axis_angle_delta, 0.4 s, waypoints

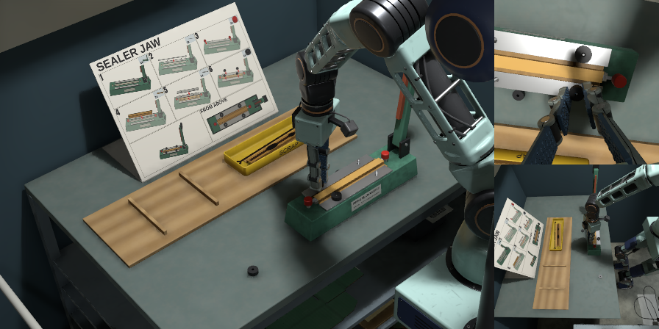R 460 13 87, 1 0 -100, -41 91 0, 20. Base. Camera -523 875 1151, 65 -45 -61, -61 -79 -8

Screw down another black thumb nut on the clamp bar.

position: -0.1 0.1 0.0; rotation: 0.00 0.00 1.00 24.8; gripper: 3.0
base: 0.0 0.0 0.0
